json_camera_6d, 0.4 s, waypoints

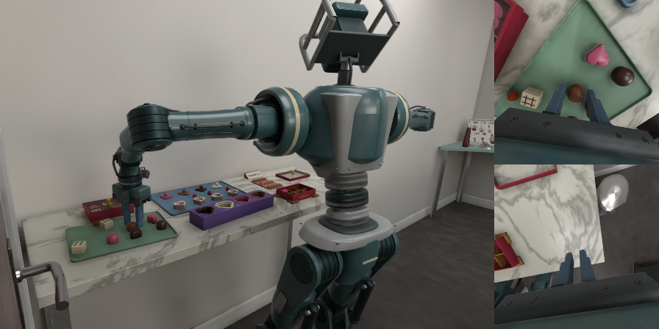R 435 -18 1429, -4 97 25, 78 -12 61, 13. L -352 178 947, -3 97 25, 91 13 -40, 39. Base. Camera 1331, 3 -97 -25
{"right": {"position": [0.435, -0.018, 1.429], "rotation": [-0.621, -0.217, 0.753, 0.783, -0.124, 0.609], "gripper": 0.013}, "left": {"position": [-0.352, 0.178, 0.947], "rotation": [0.417, -0.216, 0.883, 0.908, 0.134, -0.397], "gripper": 0.039}, "base": [0.000, 0.000, 0.000]}

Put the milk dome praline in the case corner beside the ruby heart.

{"right": {"position": [0.435, -0.018, 1.429], "rotation": [-0.620, -0.216, 0.754, 0.784, -0.124, 0.609], "gripper": 0.013}, "left": {"position": [-0.352, 0.179, 0.947], "rotation": [0.425, -0.214, 0.880, 0.905, 0.135, -0.404], "gripper": 0.032}, "base": [0.000, 0.000, 0.000]}
